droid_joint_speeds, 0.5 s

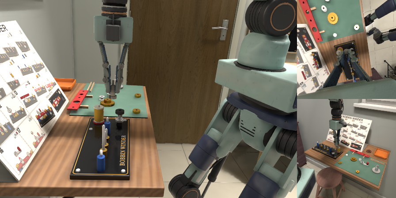R joints 19 26 3 113 -3 42 -80, 454 -127 924, -1 0 -100, -91 41 0, 12. Torso joints 360. Base. Camera 689 492 1137, -46 -81 -35, -88 47 7

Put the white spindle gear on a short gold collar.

[-0.35, 0.20, 0.04, -0.19, -0.05, 0.00, 0.42, 0.94, 0.000, 0.000, 0.000, 0.000]
